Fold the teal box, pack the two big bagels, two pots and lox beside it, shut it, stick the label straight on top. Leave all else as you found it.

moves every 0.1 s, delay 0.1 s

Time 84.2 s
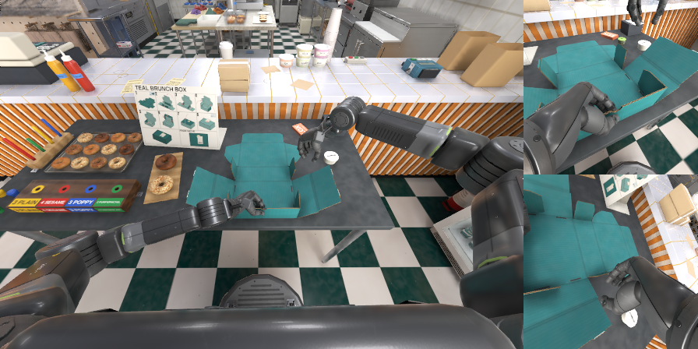C551 R545617369519598493423520561029t515525624i521568625m504569625r487569622l473572609e607558303 L501646326557581490488496401000t518461622i522449624m504450624r488451620l473451609e397603275 E499551

R493513513507461498500
R490520513511464504500
R486526513514467510500
R486531513514471513500e492531497
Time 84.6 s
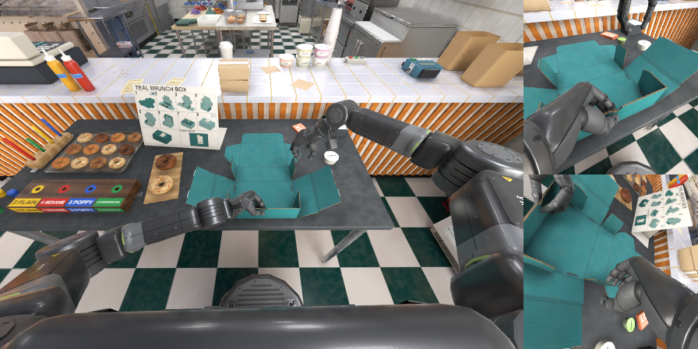C551 R540625375514598515402511518029t515525624i521569625m504569626r487569622l473572609e603565305 L501646326557581490488496401000t518461622i522449624m504450624r488451620l473451609e397603275 E499551

R489533512511480511500e489527499
R494533511507489506500
R497532510504495502500
R499530509
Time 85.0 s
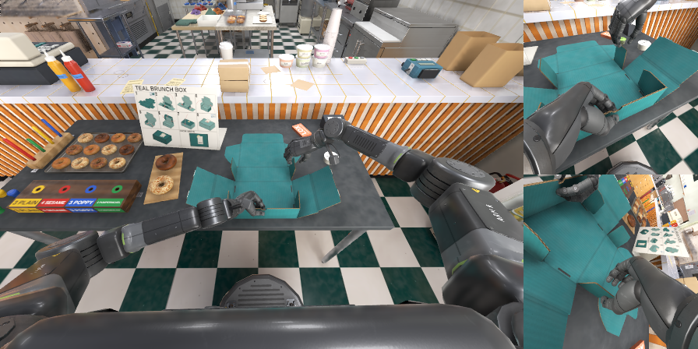C551 R536638380500596527400500499029t515525624i521569625m504569626r487569622l473572609e597576305 L501646326557581490488496401000t518461622i522449624m504450624r488451620l473451609e397603275 E499551

R500519505
R500507502500500500500
hold
hold
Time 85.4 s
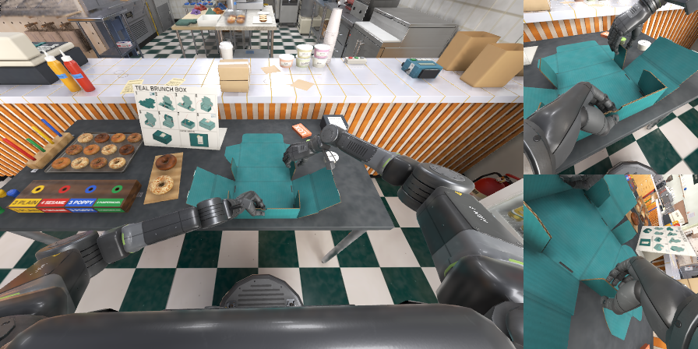C551 R536643382500596528400500499029t515525624i521569625m504569626r487569622l473572609e594578305 L501646326557581490488496401000t518461622i522449624m504450624r488451620l473451609e397603275 E499551

hold
hold
R501500501
R502500501
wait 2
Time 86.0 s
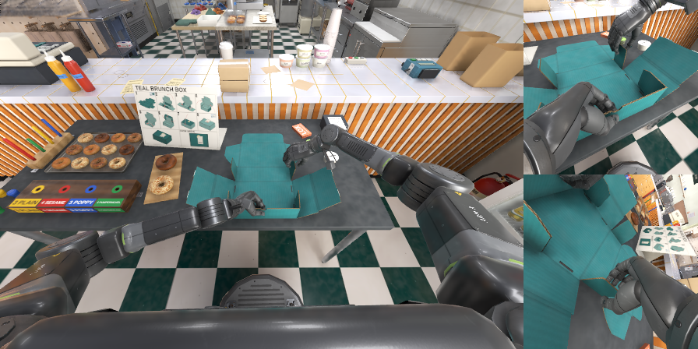C551 R537643382500596528400500499029t515525624i521569625m504569626r487569622l473572609e594578305 L501646326557581490488496401000t518461622i522449624m504450624r488451620l473451609e397603275 E499551

hold
R499500501t500503500i500498500m500497500r500497500l500497500
R498500501t500505500i500496500m500494500r500495500l500495500
R498499502t500505500i500496500r500495500l500495500
R498499502t500505500i500496500m500494500r500495500l500495500
Rt500504500i500496500m500494500r500495500l500495500
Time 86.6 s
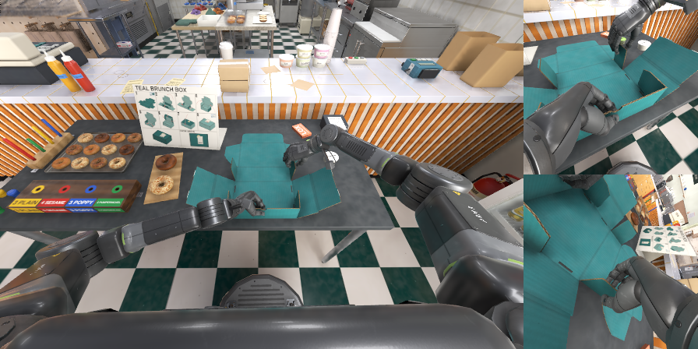C551 R536643382500596528400500499020t515529624i521566625m504564626r487565622l473567609e593578306 L501646326557581490488496401000t518461622i522449624m504450624r488451620l473451609e397603275 E499551

Rt500504500i500496500m500494500r500495500l500495500
Rt500504500i500495500m500494500r500494500l500495500
Rt500504500i500495500m500494500r500494500l500495500
Rt500505500i500495500m500494499r500494500l500495500
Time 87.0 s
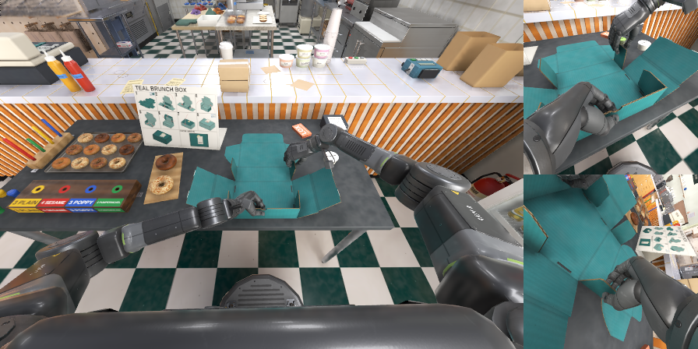C551 R536643382500596528400500499009t515534624i521560625m504556626r487558622l473561609e593578306 L501646326557581490488496401000t518461622i522449624m504450624r488451620l473451609e397603275 E499551

Rt500505500i500495500m500495499r500494500l500495500
Rt500505500i500495500l500495500
Rt500500499i500495500m500499500l500496500
Rt500503499i500499500r501497500l500496500
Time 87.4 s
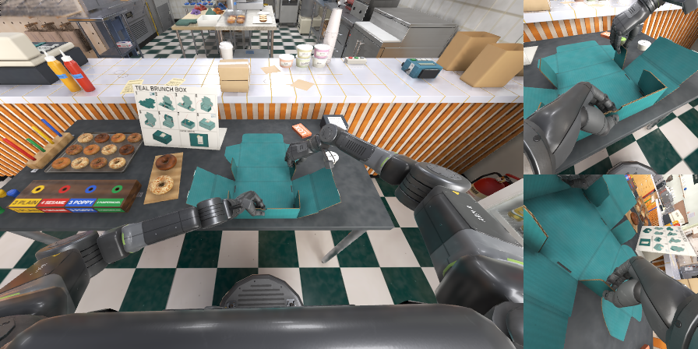C551 R536643382500596528400500499001t515537625i521554626m504553626r487552622l473555609e593578306 L501646326557581490488496401000t518461622i522449624m504450624r488451620l473451609e397603275 E499551

R501500499t500509497i500498498m500497498r501498499l500496500
R501498496503500500500t501515496i500496498m500496498r501498499
R500496491506500500500t501517494i500494497r500497499l500498500
R499494484509500500500t502515495m501495498r500497499
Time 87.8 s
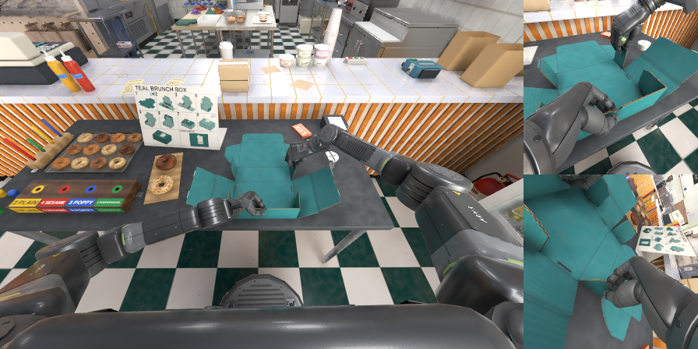C551 R536643381500595530400500499000t515539625i521553625m503552626r488552622l473551609e597578304 L501646326557581490488496401000t518461622i522449624m504450624r488451620l473451609e397603275 E499551

R499494480511500500500
R499496477512500500500r501496498e529495481
R499498475512500501500i499495498
R499500475512500501500
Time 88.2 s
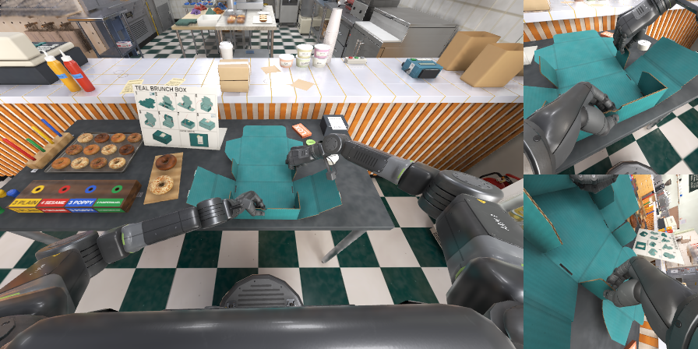C551 R536641376500590543400501499000t515539625i521552624m504552626r487551622l473550609e605577299 L501646326557581490488496401000t518461622i522449624m504450624r488451620l473451609e397603275 E499551

R499502475512500501500
R498505475512500500500
R498508475511500500500t505516495
R498510477510500500500
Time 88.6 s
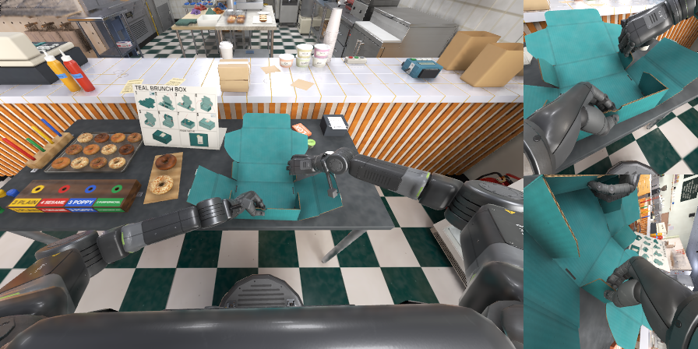C551 R535640367500580560400500499000t513538625i521552624m504552625r487551622l473550609e614577289 L501646326557581490488496401000t518461622i522449624m504450624r488451620l473451609e397603275 E499551

R499511481508500501500
R500509488505500500500
Rt507516494i500496499r501497499
hold
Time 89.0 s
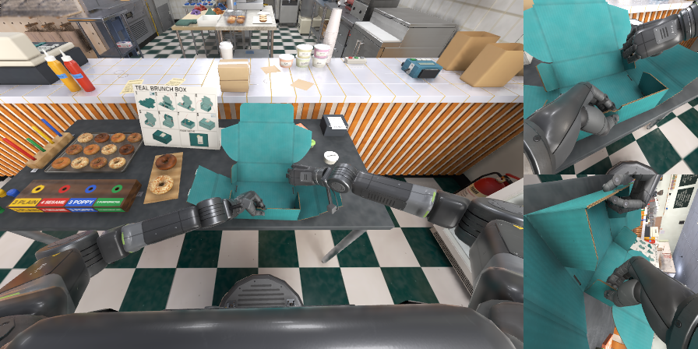C551 R535642362499572569400500498000t513538625i521552624m504552625r487551622l473550609e617582284 L501646326557581490488496401000t518461622i522449624m504450624r488450620l473451609e397603276 E499551

R500505499
hold
R501505496499502500500t508516494
R503505492500504500500
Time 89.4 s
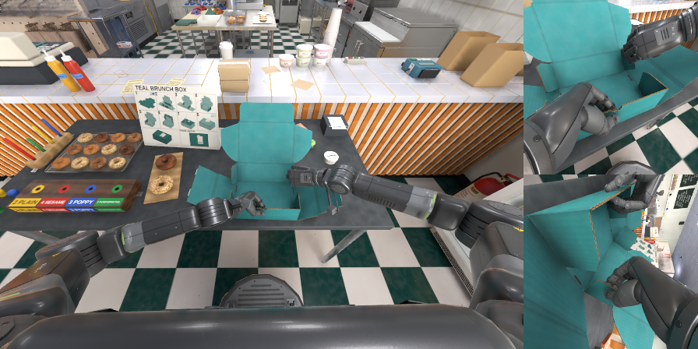C551 R535642361500572569400500499000t514539624i521553625m504552625r488551622l473550609e617582284 L501646326557581490488496401000t518461622i522449624m504450624r488450620l473451609e397603276 E499551

R504506489502504500500
R502508488503503500500
R501510488503503499500
R500511488503503498500
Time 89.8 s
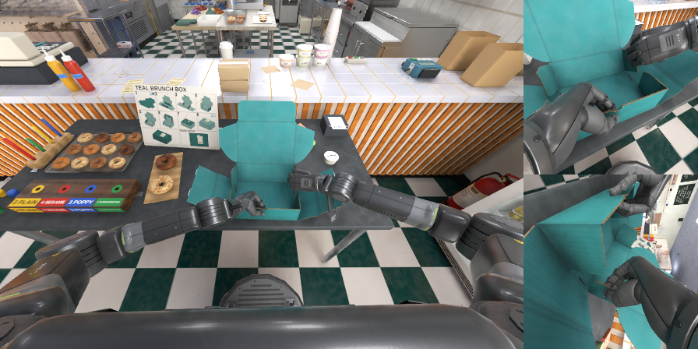C551 R536643357503569572400501503000t516539625i521552625m504552626r488552622l473550609e618588277 L501646326557581490488496401000t518461622i522449624m504450624r488450620l473451609e397603275 E499551

R500512488503503498500
R499513489503502498500
R499514490503503498500
R500515491502503498500
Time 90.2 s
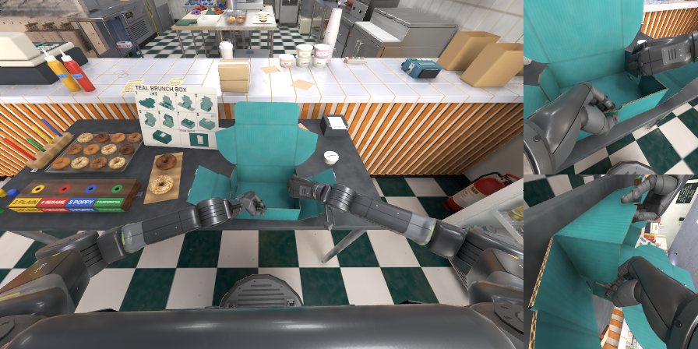C551 R536647353507564576400503506000t516538625i521552625m504552625r488552622l472550609e616595272 L501646326557581490488496401000t518461622i522449624m504450624r488450620l473451609e397603276 E499551

R501515493501502499500
R501514496r500496498l501498499
R501512499500501500500
hold
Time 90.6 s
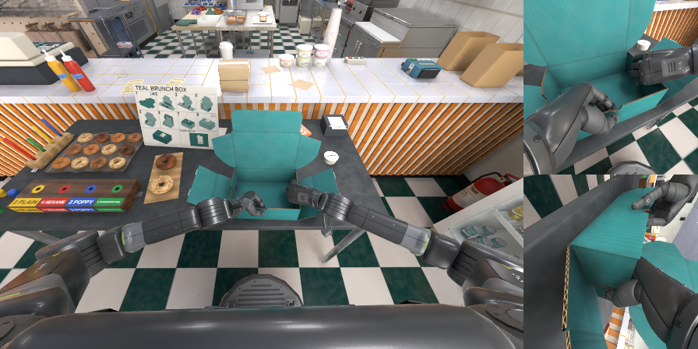C551 R535650351508562578400504507000t516538625i521552625m504552625r487551622l473550609e615598269 L501646326557581490488496401000t518461622i522449624m504450624r488450620l473451609e397603276 E499551

hold
hold
L499508500t501482493i499510496m500504498r500501499
L499505500t500499500i500501500m500501500r500500501
L499503500t500501500i500499500m500499500r500499500l500499500
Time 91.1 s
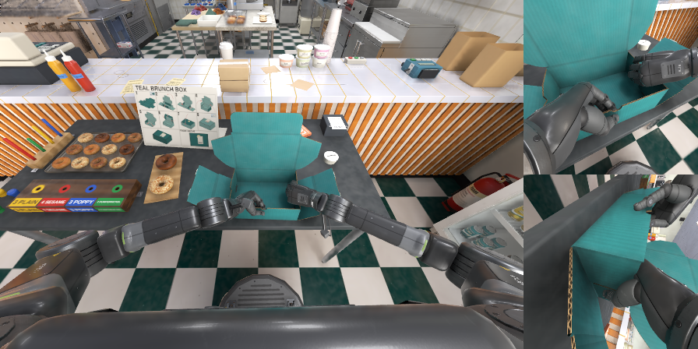C551 R535651351508562578400505507000t516538625i521552625m504552625r487551622l473550609e615599268 L501646326557582490488496401000t519462623i522449625m504449624r488450621l473451609e397603276 E499551

L500500500t499501500i499499500m500498500r500498500l500498500
Lt499501499i500498500m500497500r500497500l500497500
L500494501t499501499i500497500m500497500r500497500l500496500
L498474501t498508500i500489500m500489500r500492500l499490500
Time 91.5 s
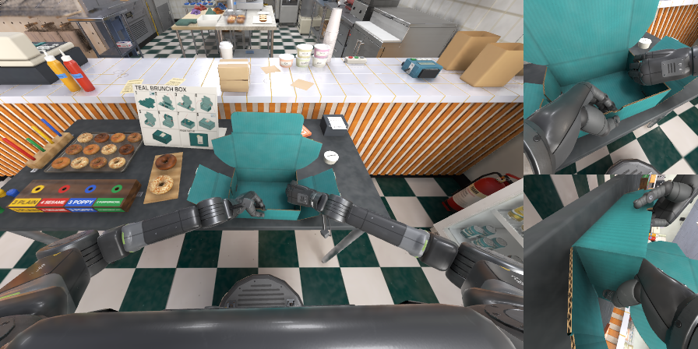C551 R535651351508562578400505507000t516539625i521552625m504552625r487551622l473550609e615599268 L500645325556582489488495401003t518465623i522446625m504446624r488447621l473448608e397603276 E499551

L493453503500502500500t498515501i500484500m500486500r500486500l500484501
Rt504516495i500497499l500501500 L478452507501506502500t498518502i499480501m500481501r500482501l499478501e476463512
L461465512501510504500t498519501i499480500m500483501r500481501l499478501
L447478516500513505500t499518500i499481500m500481501r500479501l499478499
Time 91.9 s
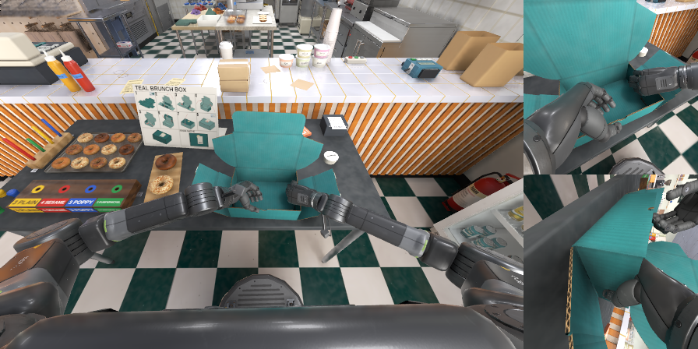C551 R535651351508562578400504507000t516539625i521552625m504552625r487551622l473550609e615599268 L492629328553584486481496402043t516483624i521425625m504426625r488428622l472425610e389590279 E499551

L439485518500515506500t499513500i500486500m500484500l501486499
L435486518502514505500t500507500r500489500
L435486515504513504500
L435486510506510503500l500499500
